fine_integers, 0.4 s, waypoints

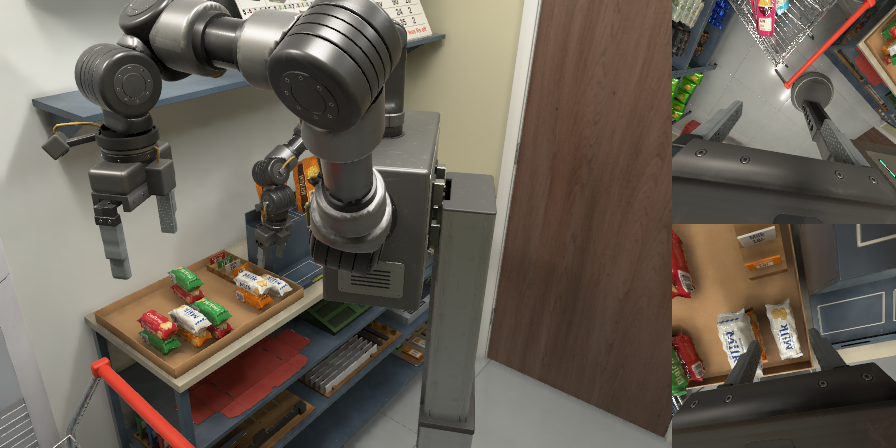R 424 -378 971, 18 -9 -98, -45 -89 0, 66. L 296 448 1474, 0 0 -100, 0 -100 0, 110. Base. Camera -71 1017 1822, 19 -87 -45, -98 -21 0
42414,-37830,97095,29925,-7130,3137,6640,29576,44758,147427,31413,11,-10,11000,0,0,0

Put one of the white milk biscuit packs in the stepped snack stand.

42374,-37486,90101,30100,-6537,3149,6640,29607,44755,147421,31414,10,-11,11000,-2,0,-2
